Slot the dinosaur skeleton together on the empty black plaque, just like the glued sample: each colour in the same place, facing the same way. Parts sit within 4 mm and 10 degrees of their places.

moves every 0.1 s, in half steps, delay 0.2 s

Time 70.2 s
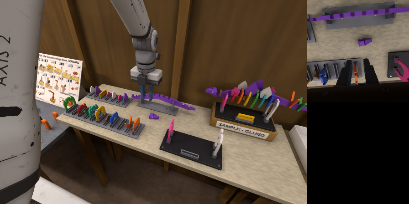C537 R490591378500600500593500462022e469472311

R412514563
R412516563
R411516564
R411516564
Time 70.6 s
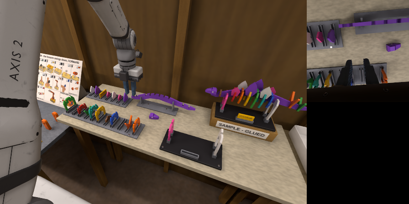C537 R470594391500600500593500462022e461478320

R412514563
R411514562
R412516563
R413520561
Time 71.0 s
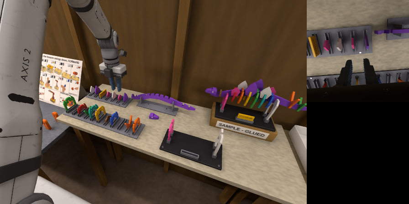C537 R451598405500600500593500462022e452487330

R421524556
R444532540
R469538523502500501500
R486528510
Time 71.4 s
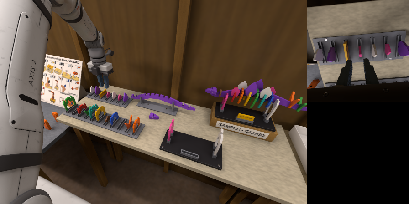C537 R434602417500600500593500462022e444498338

R495514504
R500504500
hold
hold
